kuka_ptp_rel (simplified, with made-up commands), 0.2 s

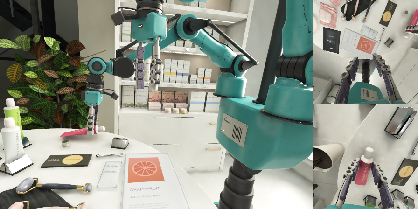R joints -12 66 124 0 84 14, 736 -24 46, 9 2 -100, 3 100 2, 37. L joints 3 20 117 0 90 -150, 542 206 270, 0 0 -100, 55 -84 0, 46. Torso joints 247. Camera 586 635 320, -17 -96 -24, -99 16 7

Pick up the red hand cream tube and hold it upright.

R: PTP_REL {A1 0.20, A2 0.25, A3 -5.08, A4 4.49, A5 4.80, A6 4.05}
R: GRIP(33.7)
L: PTP_REL {A1 -0.56, A2 0.57, A3 -0.63, A4 -0.06, A5 -0.43, A6 -1.45}
